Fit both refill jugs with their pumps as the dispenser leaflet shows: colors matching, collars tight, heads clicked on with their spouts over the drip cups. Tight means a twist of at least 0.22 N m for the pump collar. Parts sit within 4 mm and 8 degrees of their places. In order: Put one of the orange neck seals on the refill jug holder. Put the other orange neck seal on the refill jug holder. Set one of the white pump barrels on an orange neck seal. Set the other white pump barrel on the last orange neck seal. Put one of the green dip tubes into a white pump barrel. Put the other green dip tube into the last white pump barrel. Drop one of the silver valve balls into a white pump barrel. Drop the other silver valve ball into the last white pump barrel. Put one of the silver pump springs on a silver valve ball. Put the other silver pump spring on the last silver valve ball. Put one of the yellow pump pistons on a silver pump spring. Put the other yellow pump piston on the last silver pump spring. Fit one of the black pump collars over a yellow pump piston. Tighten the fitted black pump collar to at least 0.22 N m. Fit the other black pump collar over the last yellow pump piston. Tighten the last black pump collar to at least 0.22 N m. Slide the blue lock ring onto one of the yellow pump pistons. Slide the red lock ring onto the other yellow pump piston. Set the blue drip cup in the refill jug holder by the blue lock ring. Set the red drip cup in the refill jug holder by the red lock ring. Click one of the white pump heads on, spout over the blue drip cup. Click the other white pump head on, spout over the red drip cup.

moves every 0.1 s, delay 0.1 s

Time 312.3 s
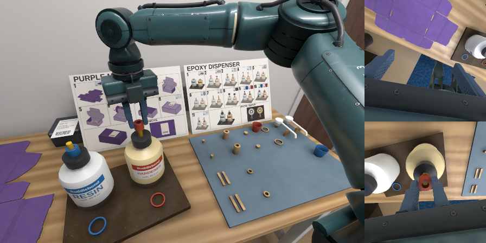C537 R472566336500600500590500544024e545510323 L365519284500600500588500547110e384493217 E481536

R500506500e501500500
R500505500e501500500
R500505500e501500500
R500506500
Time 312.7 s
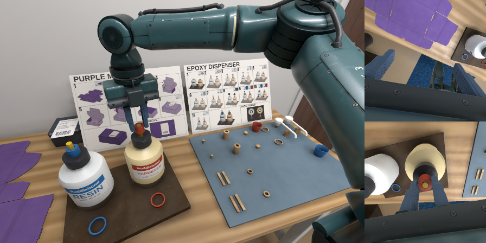C537 R472569336500600500590500544024e545511323 L365519284500600500588500547110e384493217 E481536

R500505500
R500505500
R500505500
R500505500
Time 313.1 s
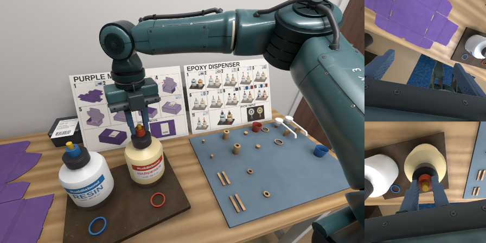C537 R472571336500600500590500545024e545512323 L365519284500600500588500547110e384493217 E481536

R500503500
hold
hold
R500502500500500500512
hold
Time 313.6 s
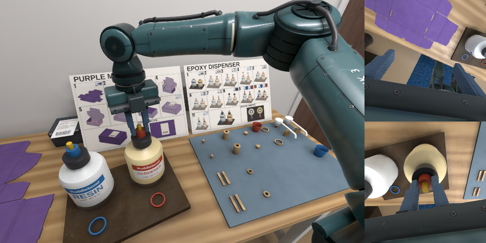C537 R472572336500600501590500545025e545512324 L365519284500600500588500547110e384493217 E481536

hold
hold
R500492500
R500479500
